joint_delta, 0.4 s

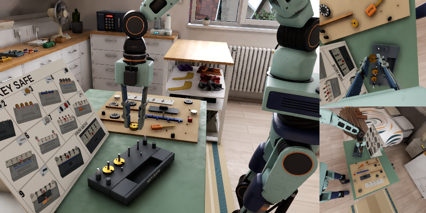R joints -53 45 -18 90 17 48 107, 448 356 116, 0 0 -100, -98 -20 0, 28. Torso joints 438. Base. Camera 120 995 476, 33 -86 -40, -92 -38 5

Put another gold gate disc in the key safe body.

R445517461516550482688491
